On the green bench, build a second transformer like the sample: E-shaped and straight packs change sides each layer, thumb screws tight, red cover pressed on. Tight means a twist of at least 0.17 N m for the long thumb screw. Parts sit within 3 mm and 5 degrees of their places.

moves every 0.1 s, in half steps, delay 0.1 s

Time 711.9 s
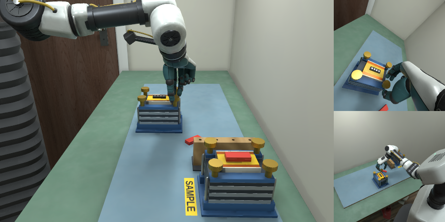C524 R506569429500600500528500596033t515522625i524571626m506571625r490540566l479539560e423512412

hold
hold
Rt500507500i500493500m500494500
Rt500513500i500487500m500488500
Rt500513500m500488500
Rt500505499i500497499m500498499
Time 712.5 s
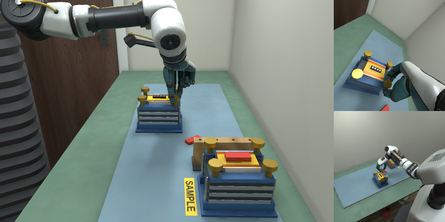C524 R506570429500600500528500596019t515530625i524563626m506565626r490540566l479539560e424512413

Rt501516494i498494497m499494496r500500498l500501498
Rt503528488i497488494m499488493r500500497l501500497
Rt504531486i497485494m499485493
Rt502522491i498489496m500488495r500500497l501500497
Rt502519492m500489495r499500497
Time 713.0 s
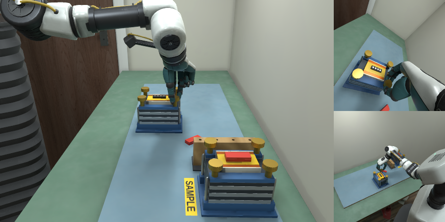C524 R506570429500600500528500596015t515533624i523562625m506564625r491540563l479539557e424512413

Rt502522491i498488496m500488495l500500498
Rt502520493i499490497m500489496r500500497l500500498
Rt502522492i499489496m500489495l500500498
R497494499498516501500t502526489i498487495m500487494r500501497l500501498
R497496499498544501500t501520493i498490497m499490496r500501497l500501498
R497494499498568501500t501522492i498490496m499489495
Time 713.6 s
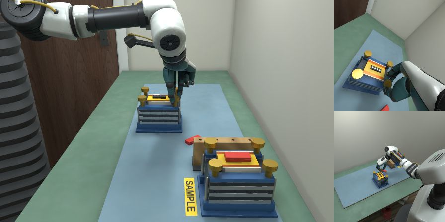C524 R506570429500600500531500595016t516532624i524562625m507564625r490540559l479540553e423513413

R497494499499578498500t502525490i497488496m499487495r500501498
R497494499501578497500t503528489i497486495m500486494l500501499
R497494499501578497500t505529488m500485493r499501499
R499494498499578498500r499502499l500501499
R499494498498578501500m499484493
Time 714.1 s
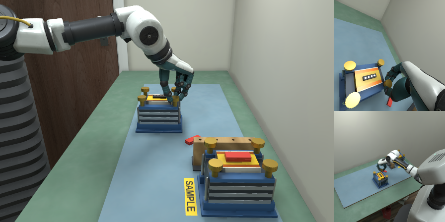C524 R506570430500600500580500560016t514533623i524562625m506565625r490542556l478541551e409522403

R499494498498578501500
R499494498497578499500
R499494496497578499500
R499494496497578499500
R497494497498580501500
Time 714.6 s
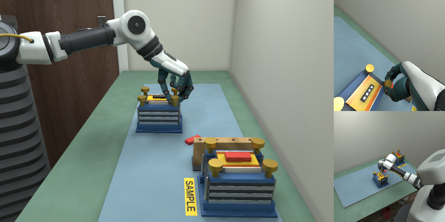C524 R506570430500600501600500500015t514532624i524562625m506564625r490543556l478542551e404530411

R497494497498580501500
R496494495498580501500
R496494495498578501500t508529487i497486494
R495494493496578501500
R496496499500474500500
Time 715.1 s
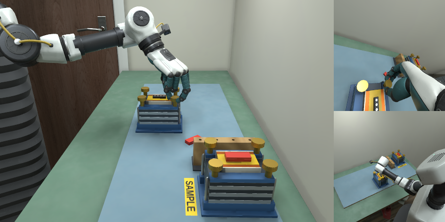C524 R507570430500600502579501439015t512532623i524561625m506564625r490543556l478542551e408533428

hold
R493494498
hold
hold
R496494501498512501500
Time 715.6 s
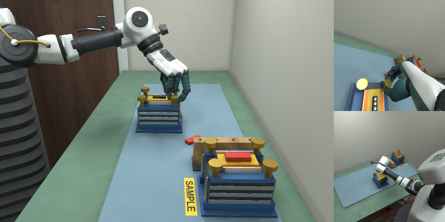C524 R507571430501600502585501448015t516532624i524562625m506563624r490543556l478542551e406533426

R496494501500522500500
R496494501500530500500
R496494501500530500500
R496494501500532500500
R496494499500532500500
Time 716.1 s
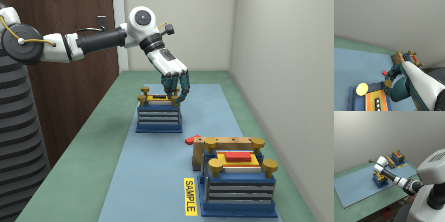C524 R507571430501600502575501434015t514533623i524562625m506564625r490543556l478542551e408532430

R496494499500532500500
R496494499498530501500
R495494498498524501500t510528488
R495494498500516500500
R493494498500512500500t511529488i497486495
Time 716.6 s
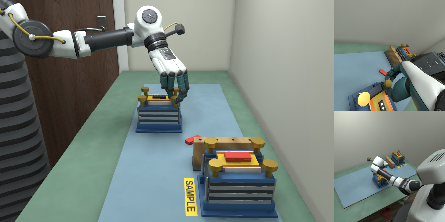C524 R507571430501600501557500418015t511533623i524561624m506565625r490543556l478542551e412530436

R493494498500512500500
R496494499500512500500
R496494499500512500500
Rt512529487
hold
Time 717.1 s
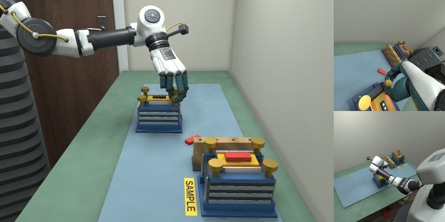C524 R507570430502600501549500413015t512533623i524561625m506565625r490543556l478542551e413529438

hold
hold
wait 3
Rt513529486i497485494m499484492
hold
hold
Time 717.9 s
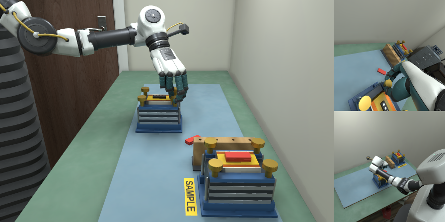C524 R507570430502600501548500412015t513533623i525561625m506564625r490543556l478542551e414529439

R496494499t506515495i498492498m499492497
Rt499500500i499500500m500500501
Rt499498500i500502500m500502500
Rt500496500i500504500m500504500
Rt501494500i499506500m500506500r500499502l500499501
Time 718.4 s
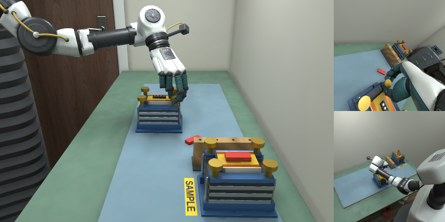C524 R507570430502600501548500412019t512530624i525564625m506566625r490543556l478542551e414529438

Rt502493500i499506500r501496503l501497503
Rt502496501i499504500m500501500r500499505l501498505
Rr500499504
Rr500500507l500500503
Rr500499505l500501503
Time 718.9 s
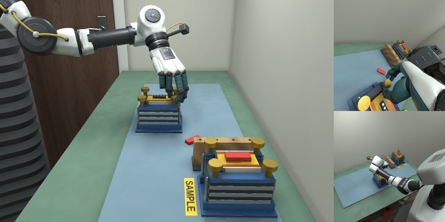C524 R507570430501600501548500412030t515524624i524570625m506570625r490541562l479539556e414529439

R496496501
Rr500500502l500500502
hold
R498494501t500499500i500501500m500501500
R498478501500498500500l501500501
R496462501500494500500
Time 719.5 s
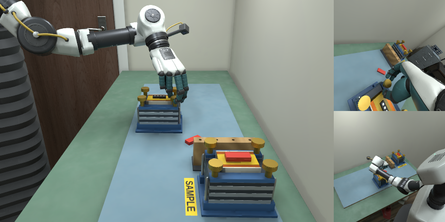C524 R507570430501600501548500412031t515524624i524570625m506570625r490540566l478539559e414529439

R497462503500480500500m500501500
R498476505500464500500
R497482510498448501500
R497484514498438501500
R497484516500432500500
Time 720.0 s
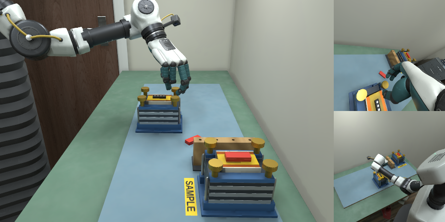C524 R507564431501600501570500429032t515523624i524571625m506571625r490540566l479539559e411531434

R499488520500430500500
R499488522500430500500
R499492522500430500500
R497494522502430499500
R497496522500430500500
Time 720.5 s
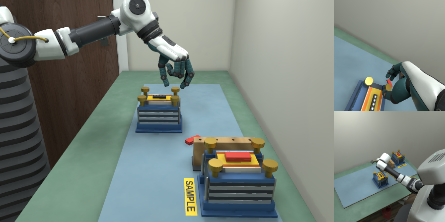C524 R507562437500600500599500486032t515523624i524571625m506571625r490540566l479539559e406531420

R497494522500430500500
R499496522500432500500
R500496523502430499500
R500496523502430499500
R499496522500430500500
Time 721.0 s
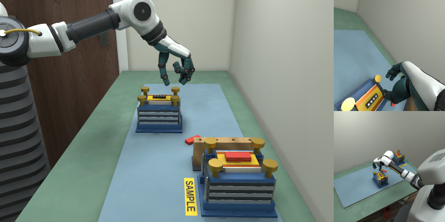C524 R507562442500600500590500545032t515523624i524571625m506571625r490540566l479539559e409527413

R499498522500432500500
R499500522500432500500
R497502522502430499500
R498506518502434499500
R498508513500442500500
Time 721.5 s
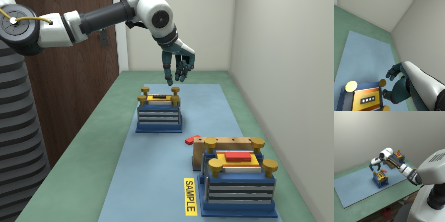C524 R507563447500600500555500584032t515523624i524571625m506571625r490540566l479539559e416522415

R497512510500456500500
R496512506500470500500
R494508502500484500500
hold
R496496501
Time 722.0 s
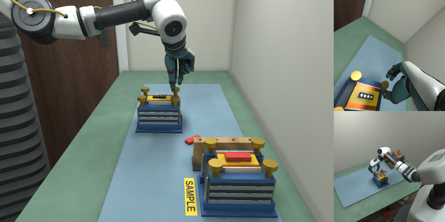C524 R507566448500600500528500596032t515523624i524571625m506571625r490540566l479539559e424516422

hold
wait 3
R499498498
hold
hold
hold
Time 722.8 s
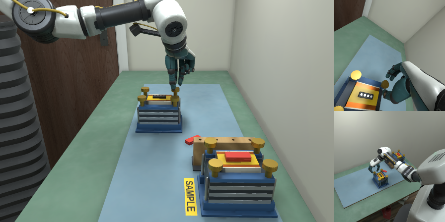C524 R508566448500600500529500596032t515523624i524571625m506571625r490540566l479539559e424516422

R496500501
R496506501
R496512501
R498516501
hold
R496502501
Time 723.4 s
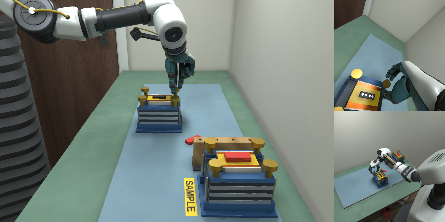C524 R508570448500600500529500596032t515523624i524571625m506571625r490540566l479539559e424516423

R496496501499500498500
Rt500512500i500489500m500488500
hold
Rt500511500i500488500m500488500
Rt501507498i499497499m500498498r500500499
